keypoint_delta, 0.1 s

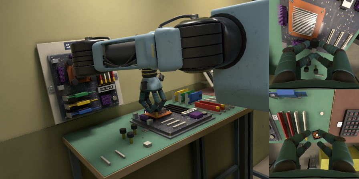R 405 224 1026, 0 100 0, 82 0 57, 16, tips 19 -16 131, 19 16 131, -19 16 131, -19 -17 131. L 43 276 834, 0 100 0, 77 0 -64, 17, tips 18 17 130, 19 -16 131, -19 -5 126, -19 5 126. Base. Camera 350, -2 22 98, 99 11 0

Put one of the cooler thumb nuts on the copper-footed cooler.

R500500500t500500500i500501500m500500500r500501500 L493500513475499501525499497t500471484i500543469m500529478r500471478 B500500500
